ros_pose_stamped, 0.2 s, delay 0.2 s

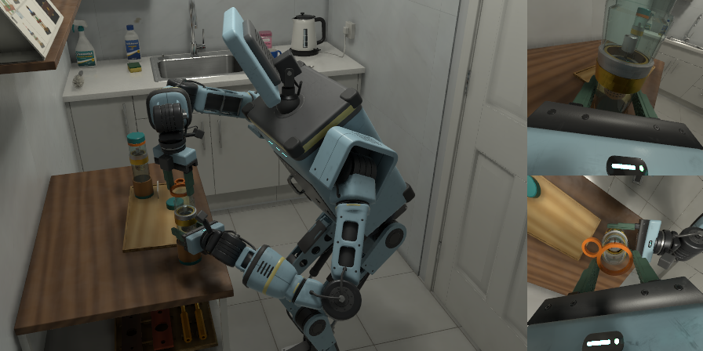R 491 46 246, -5 -2 -100, -55 84 1, 59. L 486 32 107, 29 -94 -15, -96 -29 -1, 58. Base. Camera 776 1268 939, -35 -81 -47, -91 41 -2
right_pose: {position: {x: 0.4909, y: 0.0458, z: 0.2457}, orientation: {x: 0.287, y: -0.957, z: 0.003, w: 0.029}}
right_gripper: {position: 0.0589}
left_pose: {position: {x: 0.4862, y: 0.0325, z: 0.1070}, orientation: {x: 0.609, y: -0.452, z: 0.526, w: 0.385}}
left_gripper: {position: 0.0576}
base: {forward: 0.0000, left: 0.0000, turn_left: 0.000}

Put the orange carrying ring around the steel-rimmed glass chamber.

right_pose: {position: {x: 0.4874, y: 0.0438, z: 0.2372}, orientation: {x: 0.287, y: -0.957, z: 0.009, w: 0.046}}
right_gripper: {position: 0.0504}
left_pose: {position: {x: 0.4855, y: 0.0313, z: 0.1024}, orientation: {x: 0.611, y: -0.456, z: 0.523, w: 0.382}}
left_gripper: {position: 0.0469}
